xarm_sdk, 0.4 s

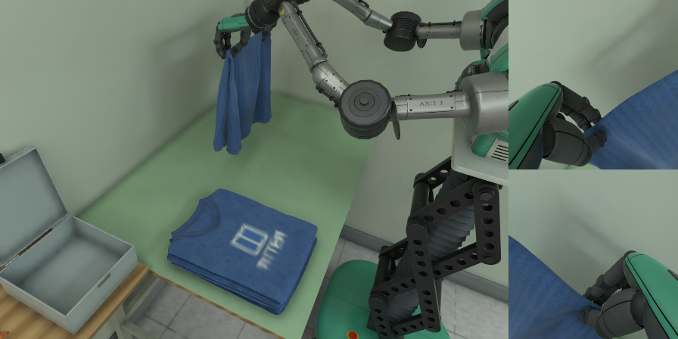R 682 -95 431, 21 10 -97, 97 9 22, 4, tips 16 32 125, 21 51 126, 4 51 125, -13 48 122, -28 49 110. L 683 84 428, 20 -9 -97, -97 10 -21, 1, tips 20 -42 122, 24 -60 127, 5 -57 126, -12 -52 122, -27 -52 109. Base. Camera 244 922 792, 29 -72 -63, -90 -43 8
right.set_servo_cartesian([682.4, -95.0, 430.9, 167.5, -4.6, 96.3])
right.set_gripper_position(36)
right.move_thumb(15.9, 31.9, 125.0)
right.move_index(21.3, 50.6, 125.7)
right.move_middle(3.5, 51.5, 125.2)
right.move_ring(-12.6, 48.4, 122.0)
right.move_little(-28.0, 49.0, 109.5)
left.set_servo_cartesian([683.4, 83.7, 427.8, -167.7, -3.9, -96.7])
left.set_gripper_position(13)
left.move_thumb(19.5, -42.1, 122.2)
left.move_index(23.8, -59.9, 126.5)
left.move_middle(4.8, -57.2, 126.3)
left.move_ring(-12.5, -51.7, 122.3)
left.move_little(-27.2, -52.1, 109.2)
base.move(0.0, 0.0, 0.0)

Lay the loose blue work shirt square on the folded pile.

right.set_servo_cartesian([682.3, -93.7, 431.5, 167.5, -4.7, 96.3])
right.set_gripper_position(1)
right.move_thumb(19.2, 67.4, 109.7)
right.move_index(18.8, 31.0, 116.9)
right.move_middle(4.4, 43.6, 121.1)
right.move_ring(-12.0, 46.6, 121.8)
right.move_little(-27.5, 49.8, 109.5)
left.set_servo_cartesian([683.0, 85.1, 428.4, -167.7, -4.0, -96.7])
left.set_gripper_position(1)
left.move_thumb(18.8, -65.5, 110.9)
left.move_index(20.2, -39.5, 118.2)
left.move_middle(4.9, -46.3, 121.0)
left.move_ring(-13.0, -50.4, 122.1)
left.move_little(-27.5, -52.5, 109.2)
base.move(-0.1, 41.7, 0.0)
